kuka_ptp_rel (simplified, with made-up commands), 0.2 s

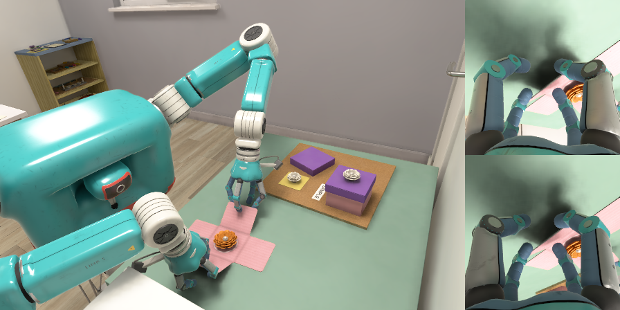R joints 94 32 -71 89 101 -76 -32, 457 20 37, -9 30 -95, -29 91 31, 41, tips 0 -27 123, 27 0 123, 0 27 123, -27 0 123. L joints 126 82 -123 131 -72 45 76, 388 234 37, 9 -29 -95, 96 30 0, 42, tips 0 28 123, 28 0 123, 0 -28 123, -27 0 123. Torso joints 269. Base. Camera 858 -199 589, -64 56 -53, 70 71 -10

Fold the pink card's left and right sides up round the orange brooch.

R: PTP_REL {A1 1.49, A2 -1.43, A3 0.64, A4 -0.87, A5 0.62, A6 -0.82, A7 1.16}
L: PTP_REL {A1 0.99, A2 -1.82, A3 1.58, A4 -0.91, A5 1.93, A6 0.83, A7 1.00}
L: GRIP(41.9)
